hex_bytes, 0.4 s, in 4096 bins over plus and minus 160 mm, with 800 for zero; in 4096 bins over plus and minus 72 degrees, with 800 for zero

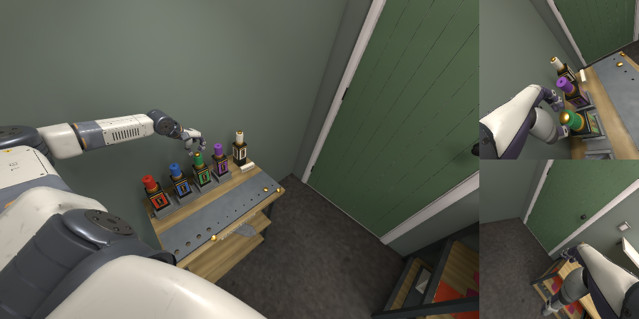R 586 373 -4, 0 100 0, 53 0 85, 96, tips 15 -12 123, 21 106 124, 4 106 125, -13 107 122, -28 104 102. L -194 504 575, 0 100 0, -60 0 -80, 34, tips 15 -22 124, 24 -71 125, 6 -71 125, -10 -41 64, -22 -40 57. Base. Head 32 44. Camera 765, 0 69 72, 100 0 0

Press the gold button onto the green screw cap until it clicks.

8008008008008008000008008008008008008008008008008008008008008008008028037D0800800800A957F280480080080080080080080080080181480880181F800800800800800
